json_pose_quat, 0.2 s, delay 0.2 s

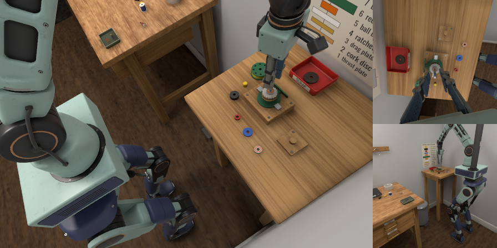R 553 -81 954, 0 0 -100, -93 -37 0, 31. Base. Camera 246 -355 1479, 8 48 -87, 85 -49 -19
{"arm": {"position": [0.553, -0.081, 0.954], "rotation": [0.002, 0.828, -0.561, 0.000], "gripper": 0.031}, "base": [0.000, 0.000, 0.000]}

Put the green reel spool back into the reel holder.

{"arm": {"position": [0.571, -0.046, 0.999], "rotation": [0.001, 0.828, -0.561, 0.000]}}
